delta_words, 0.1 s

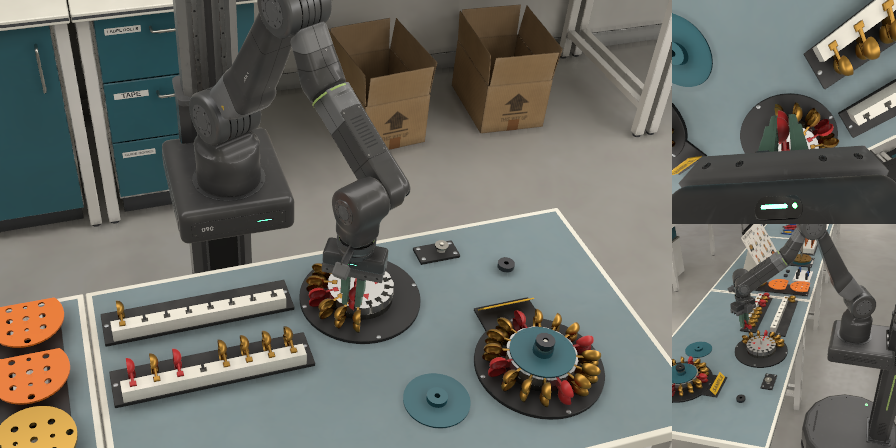R 69 1217 1203, -1 100 -1, -97 -1 24, 14. Base. Camera 1313, 2 65 76, 100 -3 0

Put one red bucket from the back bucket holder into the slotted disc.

R right 40 down 11 away 12 ccw 25 close 14
